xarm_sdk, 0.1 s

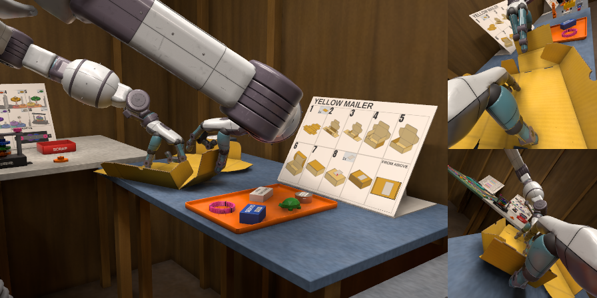R 643 -147 89, 1 47 -88, 0 88 47, 68, tips 21 -2 154, 21 119 155, 8 55 93. L 676 26 19, -12 -6 -99, -39 92 -1, 80, tips 24 12 151, 22 -121 155, 9 -54 93. Base. Camera -427 -907 362, 83 53 -19, 54 -84 0
right.set_servo_cartesian([642.6, -147.0, 89.5, 152.2, 0.6, 179.7])
right.set_gripper_position(485)
right.move_thumb(21.1, -1.8, 153.6)
right.move_index(20.9, 118.5, 154.6)
right.move_middle(8.4, 54.5, 93.0)
left.set_servo_cartesian([676.3, 26.5, 19.1, -179.5, -7.8, -157.2])
left.set_gripper_position(570)
left.move_thumb(23.8, 12.3, 151.2)
left.move_index(21.9, -121.3, 154.9)
left.move_middle(8.6, -54.5, 93.1)
base.move(0.0, 0.0, 0.0)

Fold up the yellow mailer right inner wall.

right.set_servo_cartesian([643.7, -161.7, 131.5, 152.2, 0.3, 179.7])
right.move_thumb(21.5, -2.3, 153.7)
right.move_index(20.7, 118.1, 154.7)
right.move_middle(8.4, 54.5, 93.1)
left.set_servo_cartesian([672.3, 28.7, 0.9, -180.8, -8.5, -156.8])
left.set_gripper_position(466)
left.move_thumb(26.6, 9.1, 151.9)
left.move_index(22.2, -111.7, 156.7)
left.move_middle(8.6, -54.2, 93.2)
base.move(0.1, 0.1, 0.0)
